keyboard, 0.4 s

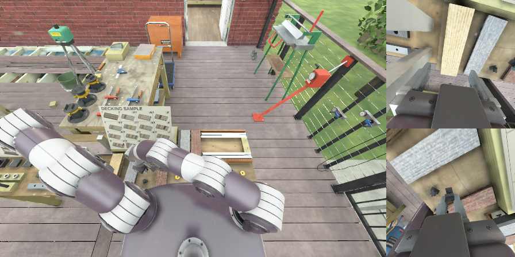R -276 821 279, -1 100 1, 31 0 95, 19. L -498 765 249, 0 100 0, 100 0 2, 94. Base. Head 0 55. Camera 908, 0 82 57, 100 0 0

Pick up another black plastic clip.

R> d80 r10 w32 q2 x19 L> d4 r2 s12 q1
